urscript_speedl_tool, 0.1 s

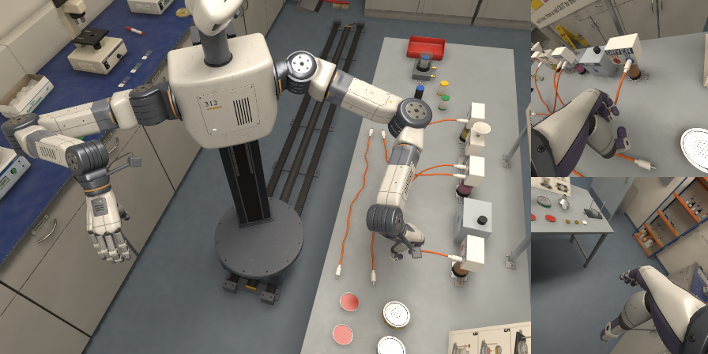R -438 812 474, 0 100 0, 20 0 -98, 96, tips 15 -12 123, 21 106 124, 4 106 125, -13 107 122, -28 104 102. L 297 1033 491, -8 98 -17, -89 -15 -43, 13, tips 17 -27 106, 17 -67 108, 7 -44 74, -10 -40 66, -21 -39 60. Base. Camera 1928, -8 78 61, 100 10 0

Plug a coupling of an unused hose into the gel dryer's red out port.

speedl(in_tool([0.000, 0.000, 0.000, 0.00, 0.00, 0.00]), a=5) # right
rq_move(0) # right
set_thumb([0.000, 0.000, 0.000]) # right
set_index([0.000, 0.000, 0.000]) # right
set_middle([0.000, 0.000, 0.000]) # right
set_ring([0.000, 0.000, 0.000]) # right
set_little([0.000, 0.000, 0.000]) # right
speedl(in_tool([-0.049, 0.110, 0.052, 0.21, -0.13, 0.60]), a=5) # left
rq_move(219) # left
set_thumb([0.000, 0.000, 0.000]) # left
set_index([0.000, 0.000, 0.000]) # left
set_middle([0.000, 0.000, 0.000]) # left
set_ring([0.000, 0.000, 0.000]) # left
set_little([0.000, 0.000, 0.000]) # left
set_base([0.000, 0.000, 0.00])
